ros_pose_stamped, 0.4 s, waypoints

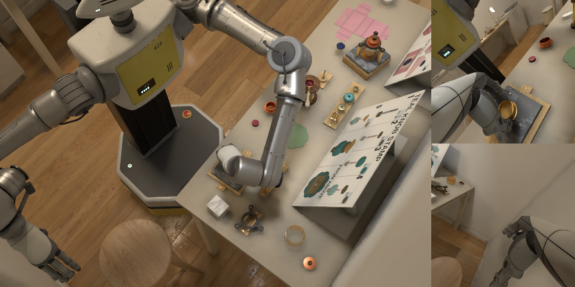R 384 -554 243, 0 0 -100, 100 0 0, 104, tips 9 -10 133, 25 112 135, 7 113 135, -11 113 131. L 480 -15 34, 0 0 -100, 96 -29 0, 41, tips 14 -21 134, 26 -78 135, 6 -77 135, -11 -46 60. Base. Camera 888 -371 1301, -36 26 -89, 71 70 -8
right_pose: {position: {x: 0.3844, y: -0.5542, z: 0.2425}, orientation: {x: -0.707, y: -0.707, z: 0.000, w: 0.001}}
right_gripper: {position: 0.1037}
right_thumb: {thumb_x: 0.0088, thumb_y: -0.0100, thumb_z: 0.1331}
right_index: {index_x: 0.0249, index_y: 0.1122, index_z: 0.1349}
right_middle: {middle_x: 0.0065, middle_y: 0.1127, middle_z: 0.1353}
right_ring: {ring_x: -0.0114, ring_y: 0.1131, ring_z: 0.1314}
left_pose: {position: {x: 0.4801, y: -0.0150, z: 0.0338}, orientation: {x: -0.802, y: -0.597, z: -0.001, w: 0.002}}
left_gripper: {position: 0.0405}
left_thumb: {thumb_x: 0.0137, thumb_y: -0.0208, thumb_z: 0.1339}
left_index: {index_x: 0.0260, index_y: -0.0776, index_z: 0.1351}
left_middle: {middle_x: 0.0063, middle_y: -0.0775, middle_z: 0.1352}
left_ring: {ring_x: -0.0109, ring_y: -0.0462, ring_z: 0.0604}
base: {forward: 0.0000, left: 0.0000, turn_left: 0.000}

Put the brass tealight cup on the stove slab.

right_pose: {position: {x: 0.3843, y: -0.5542, z: 0.2426}, orientation: {x: -0.707, y: -0.707, z: 0.000, w: 0.001}}
left_pose: {position: {x: 0.4801, y: -0.0150, z: 0.0339}, orientation: {x: -0.802, y: -0.597, z: -0.001, w: 0.002}}
left_gripper: {position: 0.0558}
left_thumb: {thumb_x: 0.0126, thumb_y: -0.0135, thumb_z: 0.1335}
left_index: {index_x: 0.0261, index_y: -0.0859, index_z: 0.1351}
left_middle: {middle_x: 0.0063, middle_y: -0.0865, middle_z: 0.1352}
left_ring: {ring_x: -0.0109, ring_y: -0.0447, ring_z: 0.0660}
